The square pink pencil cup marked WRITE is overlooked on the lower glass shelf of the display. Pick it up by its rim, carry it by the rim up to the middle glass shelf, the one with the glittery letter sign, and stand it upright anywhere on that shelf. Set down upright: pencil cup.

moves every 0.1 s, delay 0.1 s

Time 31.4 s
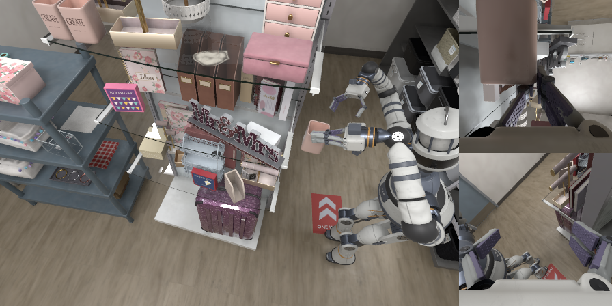C555 R634712453451556433445540574120e711725505 L575667386412535533465501406004e639682310

L499487522500502502500
L499493512
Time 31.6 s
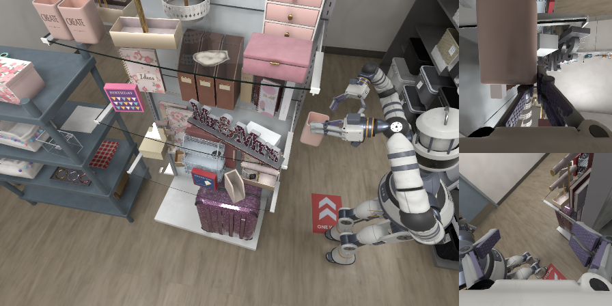C555 R634712453451556433445540574120e711725505 L575663393413535534463499407004e640680320

hold
hold
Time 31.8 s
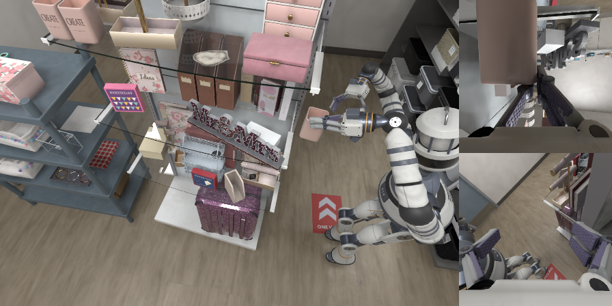C555 R634712453451556433445540574120e711725505 L575662395413534535462499407004e640680321

hold
L500500500
